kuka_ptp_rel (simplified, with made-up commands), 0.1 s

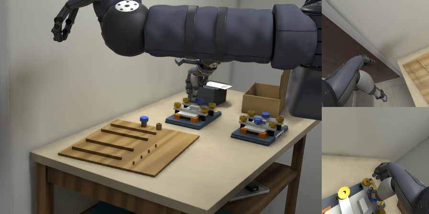R joints 36 76 -60 81 25 -56 95, 498 -659 75, 10 -18 -98, 47 -86 21, 39, tips 18 20 124, 24 74 126, 7 74 126, -10 41 66, -21 39 59. L joints 86 12 -67 86 49 -97 62, 612 -3 357, 0 0 -100, -100 0 0, 96, tips 15 12 123, 21 -106 124, 4 -106 125, -13 -107 122, -28 -104 102. Torso joints 750. Base. Camera 73 1142 578, 27 -92 -29, -95 -30 6

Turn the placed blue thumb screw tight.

R: PTP_REL {A1 -0.62, A2 0.74, A3 0.08, A4 -0.64, A5 0.48, A6 1.40, A7 -0.26}
R: GRIP(35.3)
L: PTP_REL {A1 -0.04, A2 0.09, A3 0.02, A4 0.00, A5 0.02, A6 0.06, A7 -0.06}
